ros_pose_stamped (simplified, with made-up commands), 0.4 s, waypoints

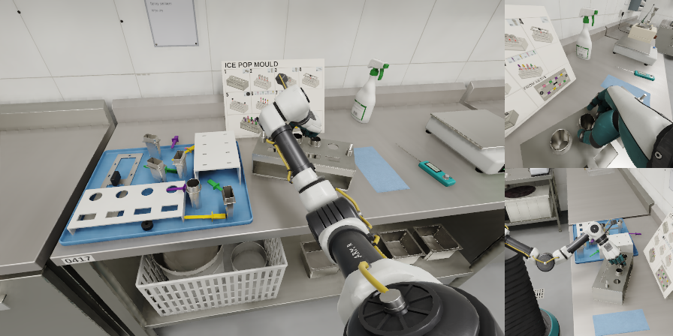R 528 -623 1029, 45 -11 -89, -27 -96 -2, 27, tips 15 17 124, 15 76 126, 6 44 74, -10 41 66, -22 40 59. Base. Head -38 39. Camera 74 -59 1468, 59 -48 -65, -62 -78 2
pose: {position: {x: 0.5282, y: -0.6230, z: 1.0294}, orientation: {x: 0.962, y: -0.135, z: 0.238, w: 0.023}}
gripper: {position: 0.0275}
thumb: {thumb_x: 0.0148, thumb_y: 0.0175, thumb_z: 0.1243}
index: {index_x: 0.0153, index_y: 0.0763, index_z: 0.1256}
middle: {middle_x: 0.0060, middle_y: 0.0437, middle_z: 0.0740}
ring: {ring_x: -0.0102, ring_y: 0.0406, ring_z: 0.0655}
little: {little_x: -0.0220, little_y: 0.0399, little_z: 0.0588}
base: {forward: 0.0000, left: 0.0000, turn_left: 0.000}
head: {pan: -0.672, tilt: 0.677}

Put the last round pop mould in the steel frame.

pose: {position: {x: 0.5333, y: -0.5188, z: 1.0394}, orientation: {x: 0.967, y: 0.071, z: 0.244, w: -0.030}}
gripper: {position: 0.0312}
thumb: {thumb_x: 0.0148, thumb_y: 0.0149, thumb_z: 0.1243}
index: {index_x: 0.0153, index_y: 0.0787, index_z: 0.1256}
middle: {middle_x: 0.0062, middle_y: 0.0435, middle_z: 0.0738}
ring: {ring_x: -0.0103, ring_y: 0.0406, ring_z: 0.0654}
little: {little_x: -0.0210, little_y: 0.0388, little_z: 0.0598}
base: {forward: 0.0000, left: 0.0001, turn_left: 0.001}
